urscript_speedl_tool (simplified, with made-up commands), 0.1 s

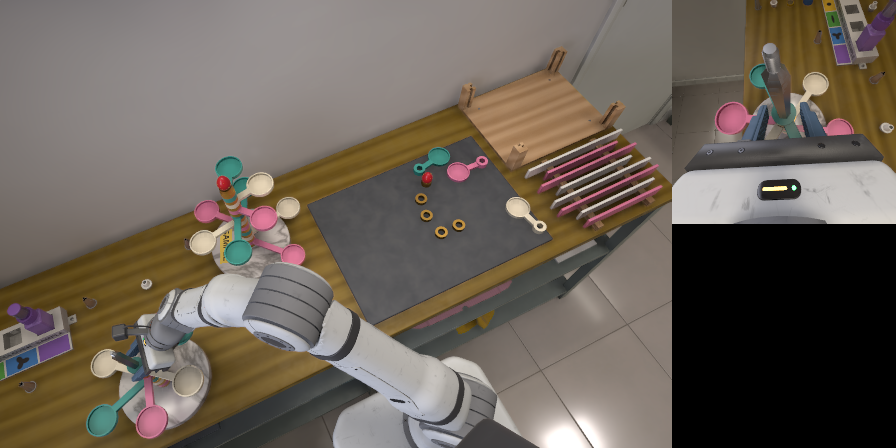R -478 1002 223, -65 71 -29, -41 -1 91, 45. Base. Camera 1193, -4 87 48, 100 5 0

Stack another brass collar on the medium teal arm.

speedl(in_tool([-0.013, -0.002, -0.046, 0.00, 0.00, 0.00]), a=5)
rq_move(150)
set_base([0.000, 0.000, 0.00])
